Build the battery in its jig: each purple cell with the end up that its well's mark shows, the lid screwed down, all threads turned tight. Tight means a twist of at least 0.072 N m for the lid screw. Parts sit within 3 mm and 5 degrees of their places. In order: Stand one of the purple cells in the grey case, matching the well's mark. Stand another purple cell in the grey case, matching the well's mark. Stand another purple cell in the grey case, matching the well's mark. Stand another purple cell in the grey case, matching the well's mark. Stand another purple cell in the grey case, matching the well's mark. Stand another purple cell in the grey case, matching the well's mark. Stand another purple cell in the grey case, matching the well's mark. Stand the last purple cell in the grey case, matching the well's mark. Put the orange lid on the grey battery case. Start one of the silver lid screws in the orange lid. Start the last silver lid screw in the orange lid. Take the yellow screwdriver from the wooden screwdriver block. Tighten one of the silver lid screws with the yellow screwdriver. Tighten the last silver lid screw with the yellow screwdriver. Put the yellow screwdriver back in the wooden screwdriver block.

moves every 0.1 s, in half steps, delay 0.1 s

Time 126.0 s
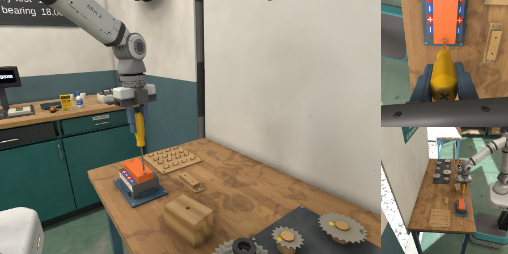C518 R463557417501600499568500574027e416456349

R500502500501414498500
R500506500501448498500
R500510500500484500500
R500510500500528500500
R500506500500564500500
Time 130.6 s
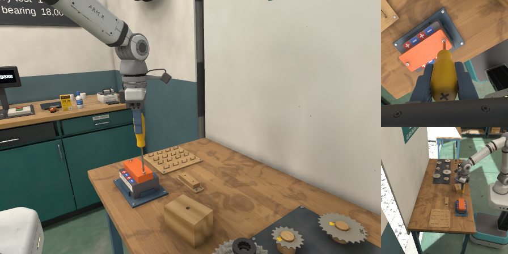C518 R463558417498600500522500403027e417456349

R500498500500376500500
R500500500500376500500
R500500500500376500500
R500500500499376497500
R500500500499376497500
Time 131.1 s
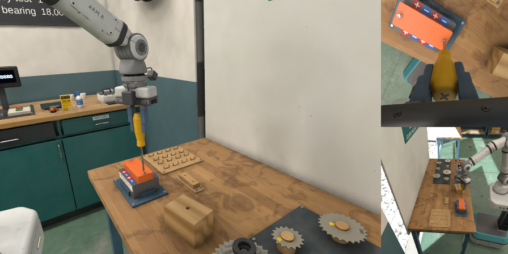C518 R463558417499600498597500475027e417456349

R500500500500378500500
R500498500500378500500
R500498500500376500500
R500498500499378497500
R500500500499394497500
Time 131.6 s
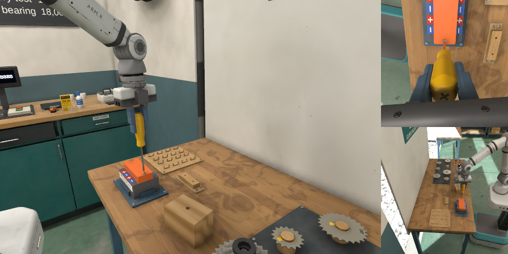C518 R463558417501600499567500574027e416456349

R500500500501414498500
R500506500500450500500
R500512500500486500500
R500510500500528500500
R500506500500562500500
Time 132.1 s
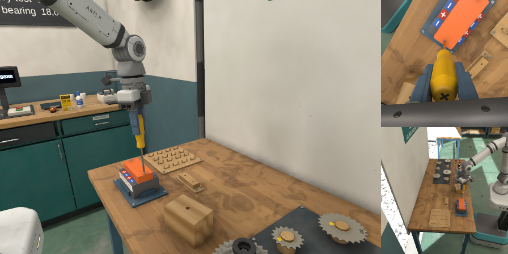C518 R463559417502600500526500597027e416456349

R500506500500594500500
R500504500499614502500
R501504498501622503500
R501504498502624501500
R500504500500626500500
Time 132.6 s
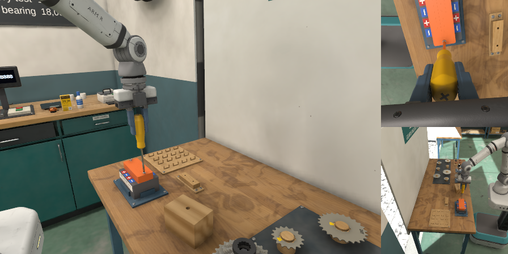C518 R463559417501600499591500542027e417456349

R500504500499626502500
R500504500501626503500
R501504498502626501500
R498504499500626500500
R500504500499624502500
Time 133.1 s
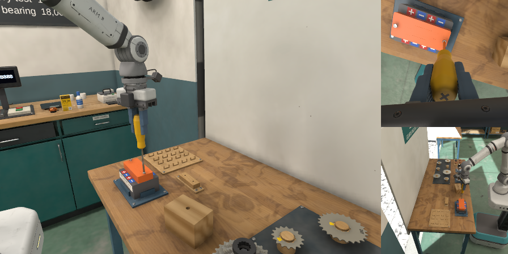C518 R463559417499600499579500439027e417457350

R500504500499624502500
R498504499500626500500
R498504499500626500500
R498504499500626500500
R500504500501624503500
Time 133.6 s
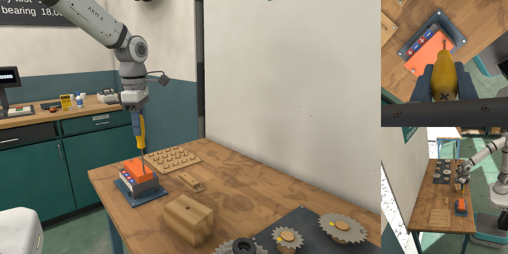C518 R463559417499600501483500402027e417456349

R500504500501624503500
R500504500499626502500
R500504500499626502500
R500504500500626500500
R498504499500622500500
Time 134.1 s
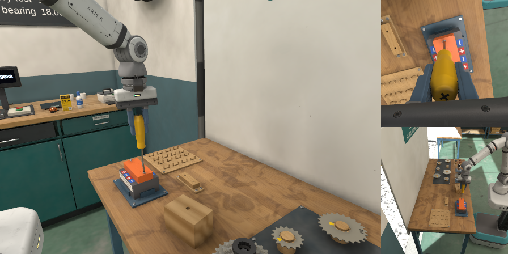C518 R463559417499600502405500469027e417456348

R500504500500608500500
R500504500500588500500
R500504500500552500500
R500504500500522500500
hold
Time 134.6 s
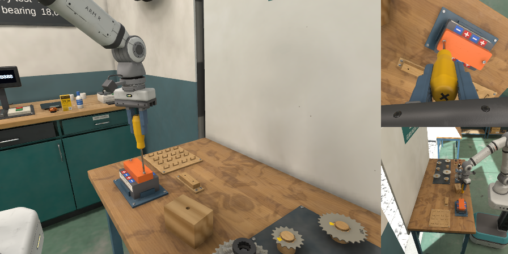C518 R463559417501600502408500540027e416456348

hold
R500496500
R500490500500494500500
R500490500500468500500
R498494499500438500500
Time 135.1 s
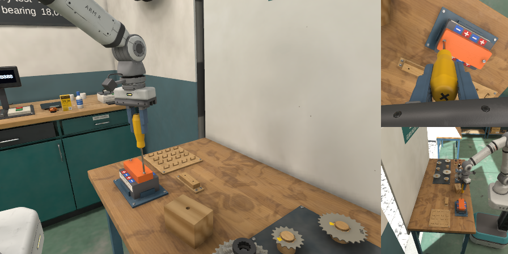C518 R463558417501600502407500538027e416456348

R500500500498408499500
R500500500498388499500
R500500500500378500500
R500498500500376500500
R500498500500378500500
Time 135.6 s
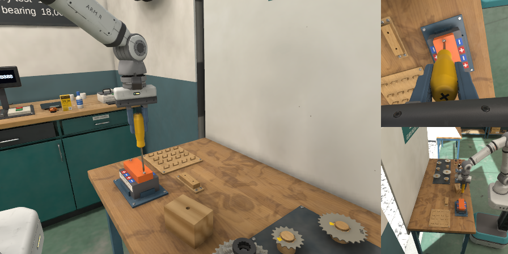C518 R463558417499600502412500452027e416456348

R500500500500378500500
R500500500500376500500
R501500498501376498500
R498498499501376498500
R498498499498376499500
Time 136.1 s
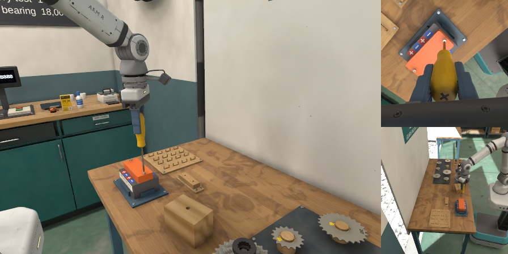C518 R463558417498600500501500400027e417456349

R500498500498376499500
R502500501498376499500
R500500500501376498500
R500500500501378498500
R500500500500378500500
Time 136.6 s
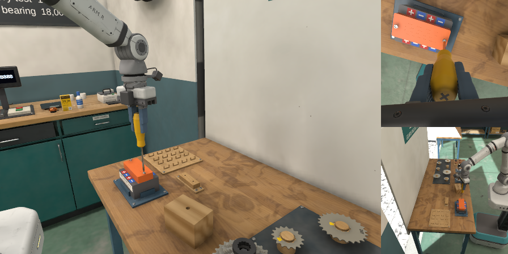C518 R463558417499600499589500455027e417456349

R500500500498376499500
R500500500498376499500
R500498500501376498500
R500498500501376498500
R500498500498380499500
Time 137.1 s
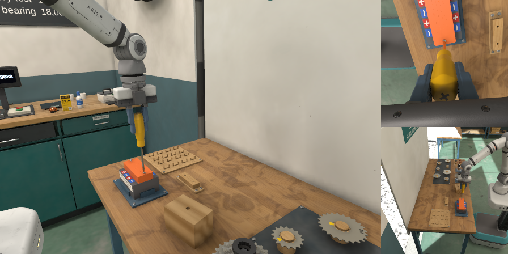C518 R463558417501600499582500558027e416456349

R500500500498394499500
R500500500500414500500
R501506498500450500500
R500512500501484498500
R500512500500526500500
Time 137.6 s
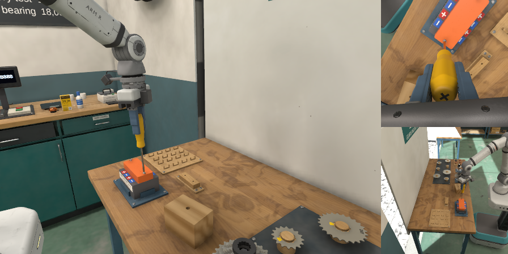C518 R463559417502600499524500597027e416456349

R500506500500558500500
R500506500499588502500
R500504500500604500500
R501504498502614501500
R501504498502616501500
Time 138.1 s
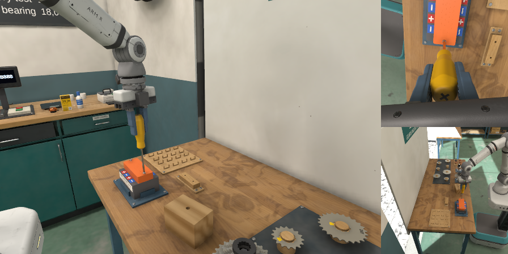C518 R463559417502600499577500564027e416456349

R500504500499616502500
R500504500499616502500
R500504500500616500500
R499504497502616501500
R500504500500616500500
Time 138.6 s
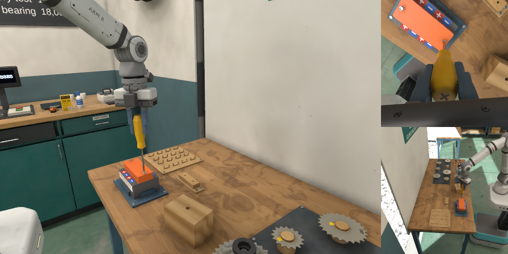C518 R463559417500600498595500470027e417457350

R500504500499616502500
R500504500499616502500
R498504499502618501500
R498504499500618500500
R500504500499614502500
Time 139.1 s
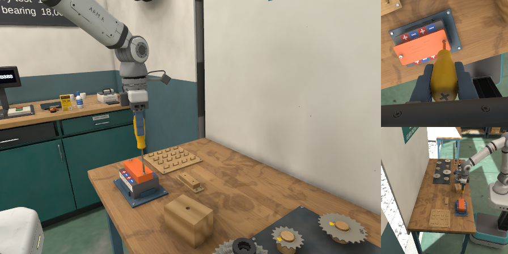C518 R463559417498600500525500403027e417456349

R500504500499600502500
R500504500500580500500
R498504499500548500500
R500504500500520500500
hold
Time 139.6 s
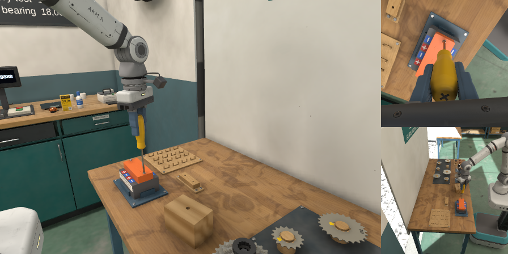C518 R463559417498600501460500408027e417456349

hold
R500496500
R500492500500496500500
R500490500500472500500
R500494500500442500500
R500498500498414499500
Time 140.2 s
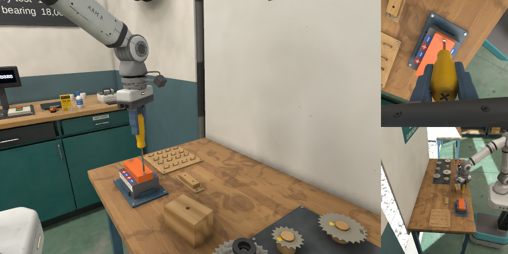C518 R463558417498600501466500406027e417456348

R500500500498396499500
R500500500498388499500
R500500500500386500500
R500500500500386500500
R500498500500386500500
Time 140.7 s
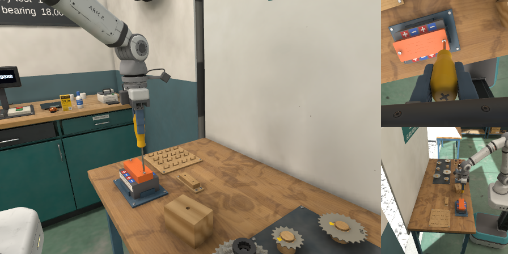C518 R463558417498600499551500414027e417456349

R500498500499386497500
R500500500499386497500
R500500500500386500500
R500500500500386500500
R500500500500386500500
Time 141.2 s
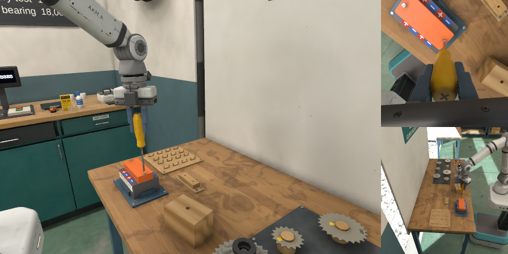C518 R463558417500600498600500497027e417456349

R498498499499386497500
R500498500499386497500
R500498500500388500500
R500500500500402500500
R500500500500420500500
